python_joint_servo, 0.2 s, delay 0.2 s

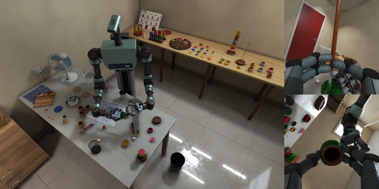R joints 16 -1 75 87 -80 -128, 543 4 185, 17 99 -2, -62 12 77, 37, tips 0 -28 145, 12 26 146, -12 27 146. L joints 8 4 90 105 -64 20, 563 58 271, 42 -88 23, -89 -35 29, 0, tips 0 10 129, 12 -7 131, -12 -8 129. Torso joints 725. Base. Camera 1446 210 1377, -69 -1 -72, 2 100 -3
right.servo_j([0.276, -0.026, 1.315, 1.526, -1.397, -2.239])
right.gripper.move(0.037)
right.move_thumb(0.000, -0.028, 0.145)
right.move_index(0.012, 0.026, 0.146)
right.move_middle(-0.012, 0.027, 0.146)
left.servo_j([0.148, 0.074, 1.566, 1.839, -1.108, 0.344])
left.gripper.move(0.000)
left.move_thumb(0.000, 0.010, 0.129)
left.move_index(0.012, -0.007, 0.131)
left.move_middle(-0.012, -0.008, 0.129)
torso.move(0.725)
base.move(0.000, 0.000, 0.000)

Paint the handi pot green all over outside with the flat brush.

right.servo_j([0.273, -0.028, 1.319, 1.526, -1.393, -2.891])
right.gripper.move(0.022)
right.move_thumb(0.000, -0.013, 0.142)
right.move_index(0.012, 0.014, 0.143)
right.move_middle(-0.012, 0.015, 0.143)
left.servo_j([0.162, 0.071, 1.559, 1.816, -1.103, 0.391])
left.move_thumb(0.000, -0.006, 0.118)
left.move_index(0.012, 0.009, 0.120)
left.move_middle(-0.012, 0.004, 0.122)
